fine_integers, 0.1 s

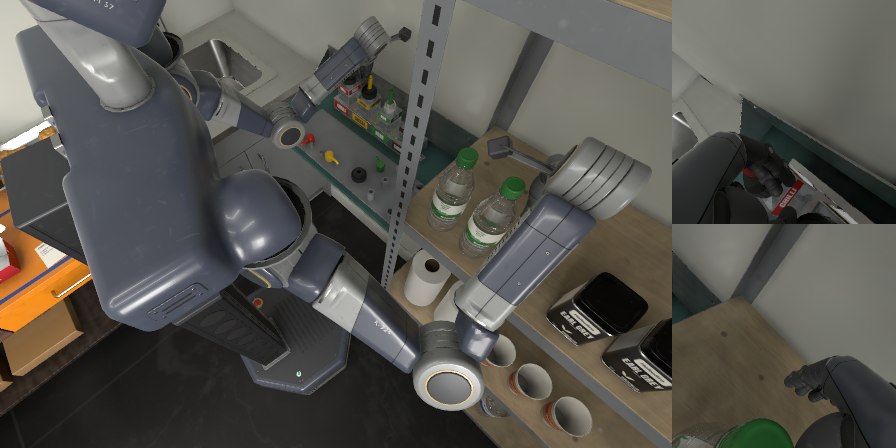R 490 -349 1233, 0 -1 -100, 94 34 0, 96, tips 15 -12 123, 21 106 124, 4 106 125, -13 107 122, -28 104 102. L 593 272 1051, 3 -3 -100, -26 -96 2, 17, tips 14 -42 120, 24 -74 126, 7 -74 125, -10 -40 66, -22 -39 59. Base. Camera 58 -432 1744, 23 43 -87, 82 -57 -7
48998,-34948,123302,18070,25669,-95,9600,1494,-1202,12307,2112,10563,12425,394,10632,12533,-1255,10667,12163,-2812,10436,10223,59347,27170,105137,30902,-4164,591,1686,1365,-4230,12027,2399,-7450,12555,658,-7382,12527,-958,-3990,6576,-2152,-3884,5936,0,0,0

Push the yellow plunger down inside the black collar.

49228,-35460,123077,18099,25697,-69,9600,1492,-1200,12307,2112,10562,12425,393,10631,12533,-1256,10666,12164,-2813,10435,10223,59504,24988,103693,31036,-4594,-84,2923,1465,-2830,12427,2399,-6850,12555,658,-6882,12527,-961,-3982,6568,-2134,-3886,5948,4,-37,-17
